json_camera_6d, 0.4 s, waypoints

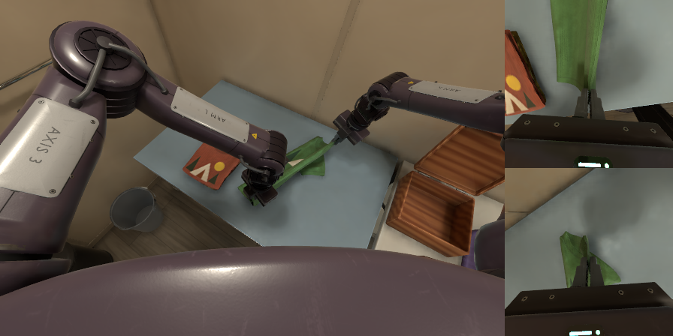R 326 -106 778, -12 34 93, 58 79 -21, 4. L 12 89 663, -7 41 91, 59 75 -29, 3. Base. Camera 1515, 0 -50 -86
{"right": {"position": [0.326, -0.106, 0.778], "rotation": [0.804, -0.515, 0.297, 0.581, 0.785, -0.214], "gripper": 0.004}, "left": {"position": [0.012, 0.089, 0.663], "rotation": [0.803, -0.517, 0.298, 0.592, 0.751, -0.292], "gripper": 0.003}, "base": [0.000, 0.000, 0.000]}

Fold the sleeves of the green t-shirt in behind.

{"right": {"position": [0.338, -0.083, 0.786], "rotation": [0.799, -0.520, 0.302, 0.578, 0.803, -0.145], "gripper": 0.001}, "left": {"position": [0.025, 0.115, 0.671], "rotation": [0.798, -0.520, 0.305, 0.595, 0.760, -0.260], "gripper": 0.001}, "base": [0.000, 0.000, 0.000]}
